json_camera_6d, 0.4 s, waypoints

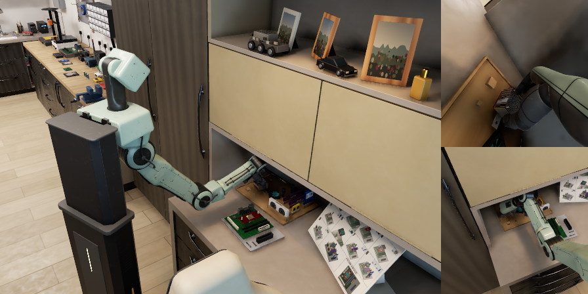R 215 189 1980, 45 67 59, -41 -43 80, 33, tips 20 18 149, 19 89 150, 8 52 77, -13 50 70. Base. Camera 1148, 1 -88 -47
{"arm": {"position": [0.215, 0.189, 1.980], "rotation": [-0.792, 0.606, -0.078, -0.410, -0.432, 0.803], "gripper": 0.033, "thumb": [0.020, 0.018, 0.149], "index": [0.019, 0.089, 0.150], "middle": [0.008, 0.052, 0.077], "ring": [-0.013, 0.050, 0.070]}, "base": [0.000, 0.000, 0.000]}

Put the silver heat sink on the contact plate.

{"arm": {"position": [0.211, 0.169, 1.938], "rotation": [-0.854, 0.520, 0.026, -0.306, -0.542, 0.783], "gripper": 0.019, "thumb": [0.020, 0.042, 0.145], "index": [0.023, 0.065, 0.145], "middle": [0.008, 0.054, 0.076], "ring": [-0.013, 0.051, 0.068]}, "base": [0.000, 0.000, 0.000]}
